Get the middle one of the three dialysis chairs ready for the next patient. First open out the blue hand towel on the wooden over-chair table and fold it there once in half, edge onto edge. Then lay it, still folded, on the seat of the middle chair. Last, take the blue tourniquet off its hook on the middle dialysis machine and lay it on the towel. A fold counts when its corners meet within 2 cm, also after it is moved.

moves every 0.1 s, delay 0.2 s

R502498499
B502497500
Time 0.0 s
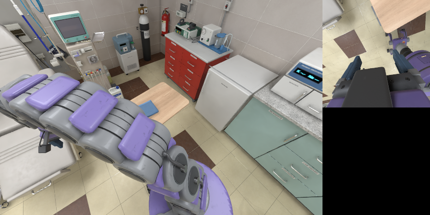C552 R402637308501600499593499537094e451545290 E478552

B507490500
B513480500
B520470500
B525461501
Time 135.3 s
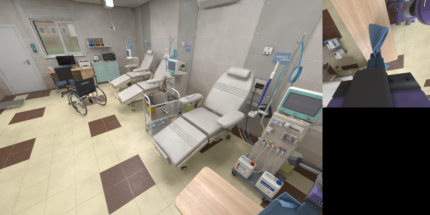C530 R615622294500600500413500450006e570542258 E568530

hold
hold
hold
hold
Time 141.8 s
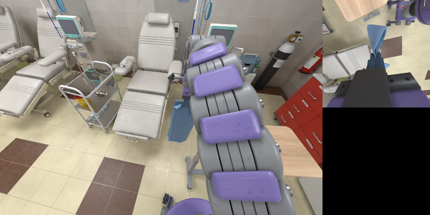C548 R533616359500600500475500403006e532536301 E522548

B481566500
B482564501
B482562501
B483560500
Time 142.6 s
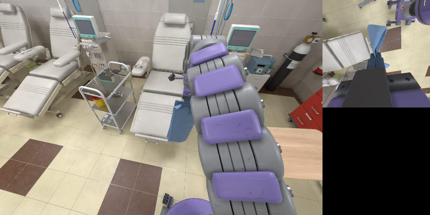C548 R533615359500600500475500403006e532536301 E522548

B488543500
B489539500
B490535500
B492530500
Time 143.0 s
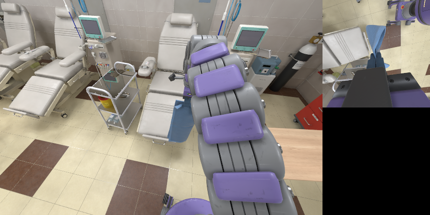C548 R534615358500600500475500403006e531536301 E522548

B493526500
B494522500
B495517500
B496513500
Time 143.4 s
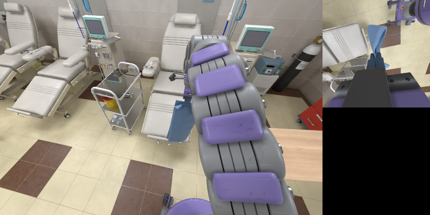C548 R534615358500600500475500403006e531536301 E522548

B497508500
hold
B501502501
B502504501
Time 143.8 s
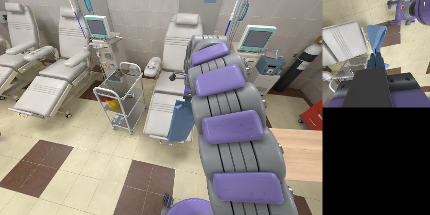C548 R534615358500600500475500403006e530536301 E522548

B503507501
B504511501
B505515502
B506518503
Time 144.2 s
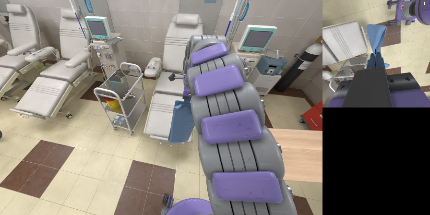C548 R533615359500600500475500403006e528536302 E522548

B507520503
B508523503
B509526504
B510529505
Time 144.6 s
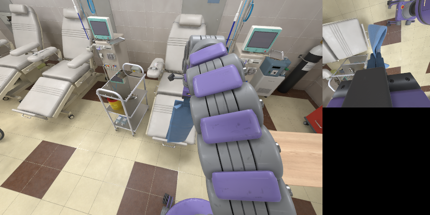C548 R532615359500600500475500403006e528536301 E522548

B511532505
B512535505
B514538505
B515541506
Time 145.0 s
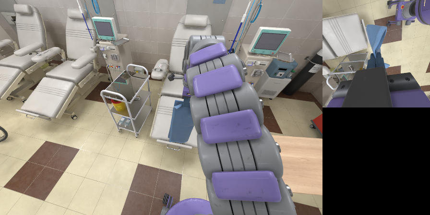C548 R532615359500600500475500403006e528536301 E522548

B515543507
B515546507
B516548507
B518550507
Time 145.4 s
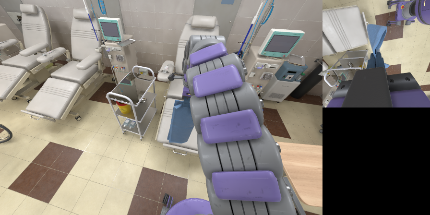C548 R532615359500600500475500403006e529536301 E522548

B519553508
B519556508
B519557508
B520559509
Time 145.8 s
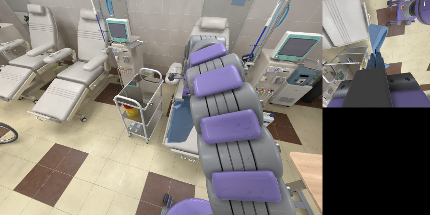C548 R532615359500600500475500403006e529536300 E522548

B521561510
B522563509
B522564509
B523566510
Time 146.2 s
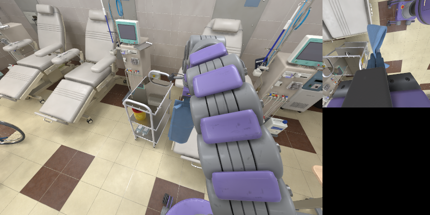C548 R532615359500600500475500403006e530536300 E522548

B523566510
B523567510
B523568510
B524570510
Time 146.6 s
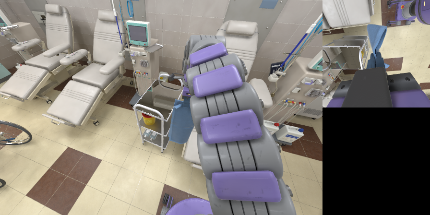C548 R533616359500600500475500403006e530536299 E522548

B524571511
B524572511
B525572511
B525571510
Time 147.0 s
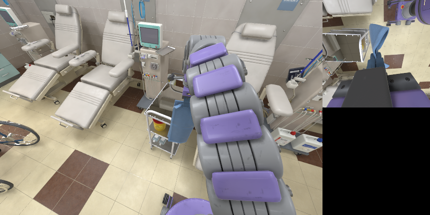C548 R532615359500600500475500403006e530536299 E522548

B525572510
B524571511
B524571511
B524571511
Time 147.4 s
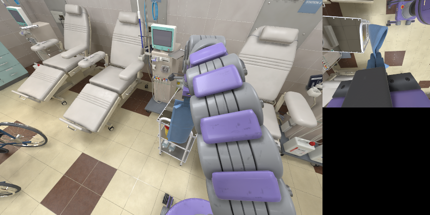C548 R533615359500600500475500403006e531536299 E522548

B525571510
B524571510
B524570510
B523569510
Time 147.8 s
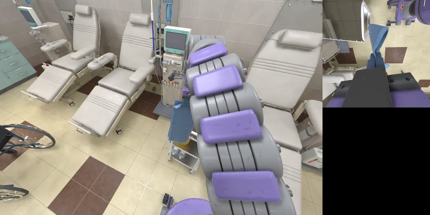C548 R533615359500600500475500403006e531536299 E522548

B523567510
B523566510
B523564510
B522564510
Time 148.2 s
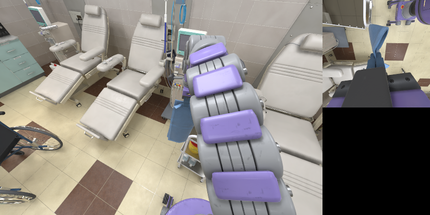C548 R533615359500600500475500403006e531536299 E522548

B521562509
B520560509
B520558509
B520556508
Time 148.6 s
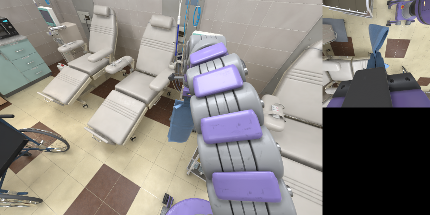C548 R533615359500600500475500403006e531536299 E522548

B519554508
B518553508
B517550507
B516547507
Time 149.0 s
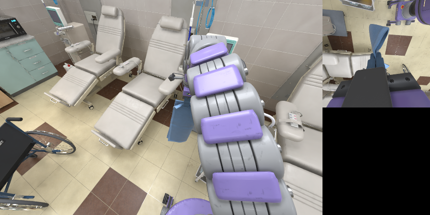C548 R533615359500600500475500403006e531536299 E522548

B515545507
B515542506
B514539506
B513537506
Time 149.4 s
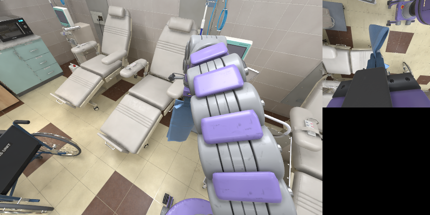C548 R533615358500600500475500403006e531536300 E522548

B512535505
B511532504
B510529504
B509525504
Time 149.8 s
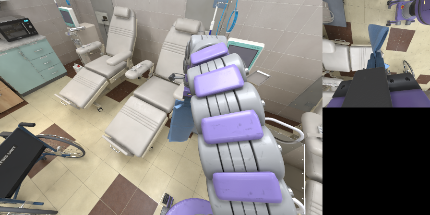C548 R533615358500600500475500403006e530536300 E522548

B508522504
B507519503
B505516502
B504513502
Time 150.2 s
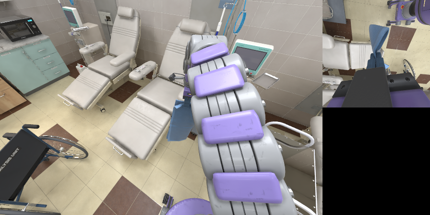C548 R534615358500600500475500403006e530536300 E522548

B503510502
B503506501
B501503500
hold
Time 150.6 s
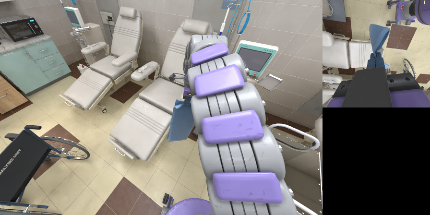C548 R534615358500600500475500403006e530536301 E522548

hold
hold
hold
R499498499500499500500
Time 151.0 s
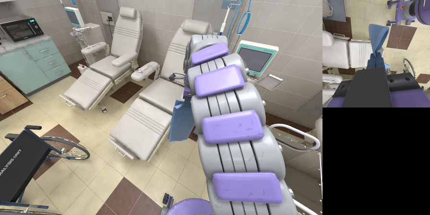C548 R534615358500600500475500403006e529536301 E522548

hold
hold
hold
hold
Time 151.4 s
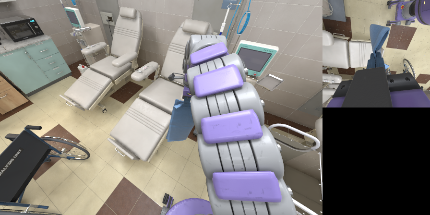C548 R533615359500600500476500403006e528536302 E522548

hold
hold
hold
hold
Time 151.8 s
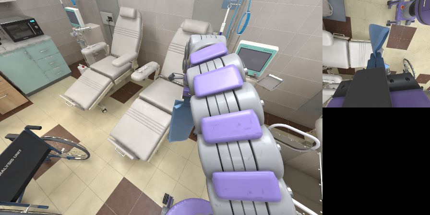C548 R533615359500600500476500403006e528536302 E522548

hold
hold
hold
hold
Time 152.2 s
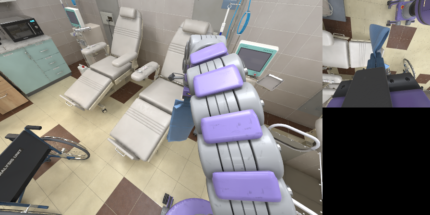C548 R533615359500600500476500403006e528536302 E522548

hold
hold
hold
hold
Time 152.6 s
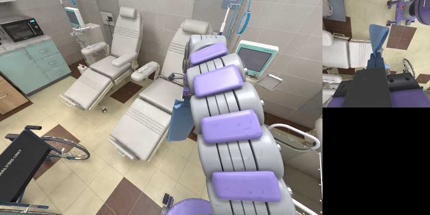C548 R533615359500600500476500403006e528536302 E522548

hold
hold
hold
hold
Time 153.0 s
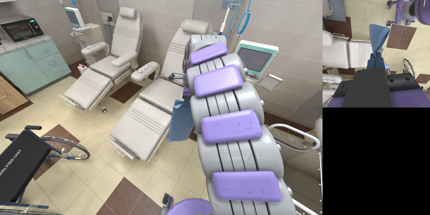C548 R533615359500600500476500403006e528536302 E522548

hold
hold
hold
hold
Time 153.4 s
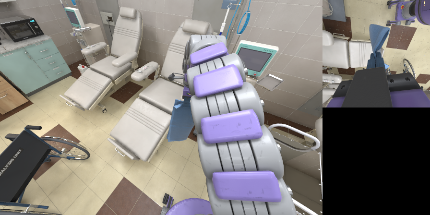C548 R533615359500600500476500403006e528536302 E522548

hold
hold
hold
hold
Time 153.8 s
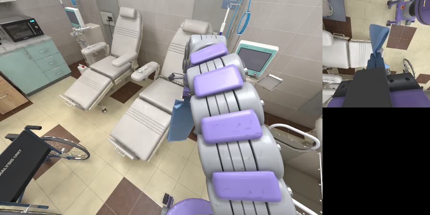C548 R533615359500600500476500403006e528536302 E522548

hold
hold
hold
B502500500
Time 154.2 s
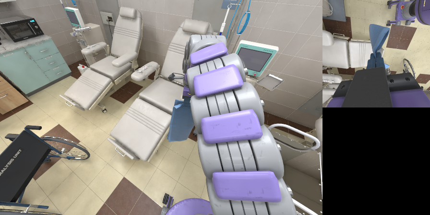C548 R533615359500600500476500403006e528536302 E522548

B506500501
B513501503
B520502505
B527502506
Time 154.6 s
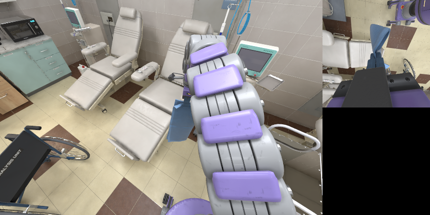C548 R533615359500600500476500403006e528536302 E522548

B532503508
B538503509
B544504510
B549504511
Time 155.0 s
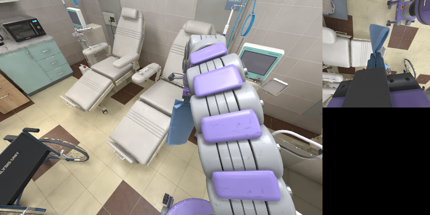C548 R533615359500600500476500403006e528536301 E522548

B554505512
B558505513
B561505514
B565506515
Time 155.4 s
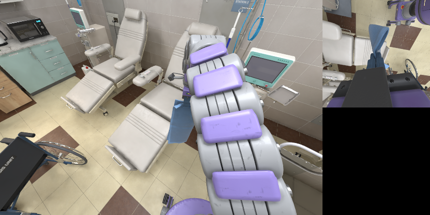C548 R533615359500600500476500403006e527536299 E522548

B567506516
B570506516
B571506516
B571507516
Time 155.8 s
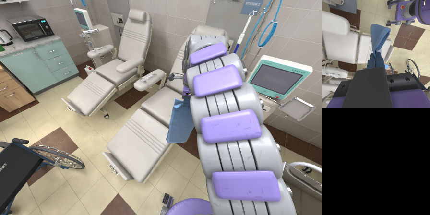C548 R533615359500600500476500403006e527536298 E522548

B571507516
B572506517
B571506517
B569506516
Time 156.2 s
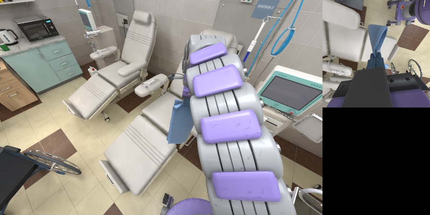C548 R533615359500600500476500403006e527536298 E522548

B567506515
B564506514
B561505514
B558505513
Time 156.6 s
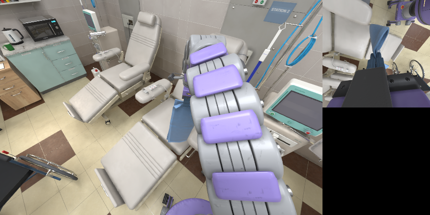C548 R533615359500600500476500403006e527536298 E522548

B552505512
B548504511
B543503510
B537503508
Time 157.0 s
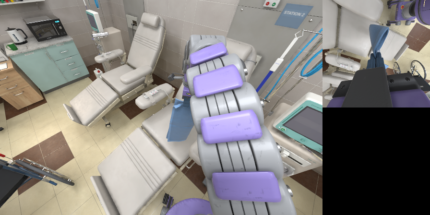C548 R533615359500600500476500403006e527536299 E522548

B531503507
B525502506
B519501505
B513501503
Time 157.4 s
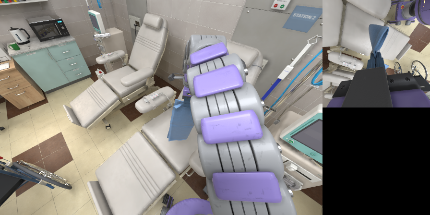C548 R533615358500600500476500403006e528536300 E522548

hold
hold
hold
hold
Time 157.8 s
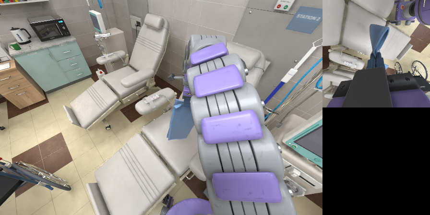C548 R533615358500600500476500403006e528536301 E522548

hold
hold
hold
hold
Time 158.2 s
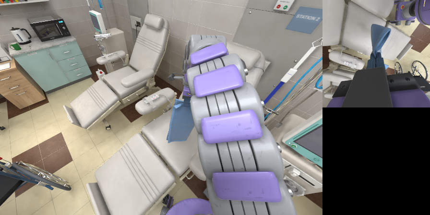C548 R533615359500600500476500403006e528536302 E522548

hold
hold
hold
hold
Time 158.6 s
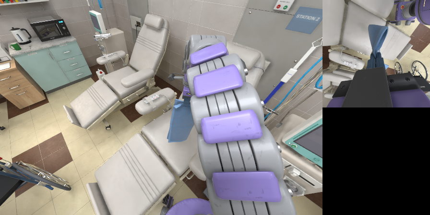C548 R533615359500600500476500403006e528536302 E522548

hold
hold
hold
hold
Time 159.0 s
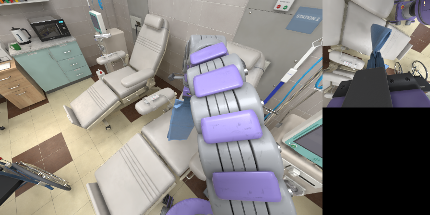C548 R533615359500600500476500403006e528536302 E522548

hold
hold
hold
hold
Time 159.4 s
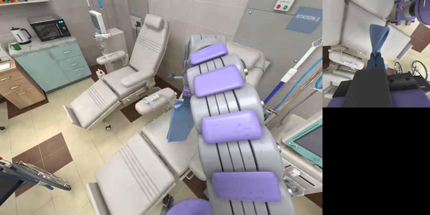C548 R533615359500600500476500403006e528536302 E522548

hold
hold
hold
hold
